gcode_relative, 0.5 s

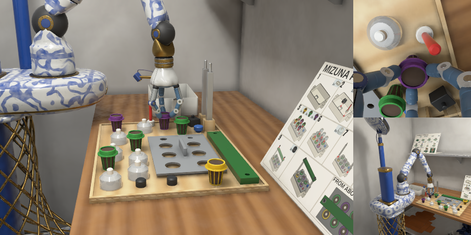R 417 -134 65, 2 -1 -100, 80 60 1, 36, tips 0 -26 146, 26 15 146, -19 10 146. Base. Camera 278 -1319 394, 14 95 -28, 99 -15 0

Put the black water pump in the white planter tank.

G91 G1 X0.0 Y-0.2 Z1.6 A0.0 B0.0 C0.0 S38.7
M100 (thumb) 0.0 -7.2 2.1
M100 (index) 11.6 6.3 3.8
M100 (middle) -10.4 4.8 5.0
